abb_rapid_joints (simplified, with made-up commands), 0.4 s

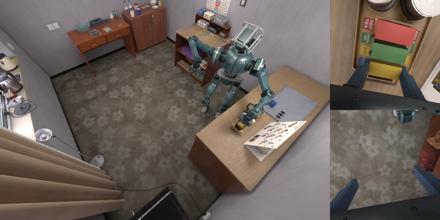R joints -7 111 12 128 109 -81 40, 325 -342 204, 0 0 -100, 0 100 0, 110. L joints 75 34 -70 56 74 -92 -1, 599 304 79, 0 -1 -100, 35 94 -1, 55. Torso joints 366. Base. Camera 1489 2 1298, -45 -30 -84, -52 86 -3
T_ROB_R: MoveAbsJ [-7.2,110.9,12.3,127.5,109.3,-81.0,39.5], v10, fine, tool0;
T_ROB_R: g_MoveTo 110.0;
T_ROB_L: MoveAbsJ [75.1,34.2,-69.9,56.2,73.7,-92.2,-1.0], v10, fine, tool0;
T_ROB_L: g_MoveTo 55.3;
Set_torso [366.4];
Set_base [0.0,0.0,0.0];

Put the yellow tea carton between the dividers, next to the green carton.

T_ROB_L: MoveAbsJ [75.0,34.2,-70.0,56.3,73.7,-92.1,-0.9], v10, fine, tool0;
T_ROB_L: g_MoveTo 70.5;
Set_base [0.1,0.0,0.0];
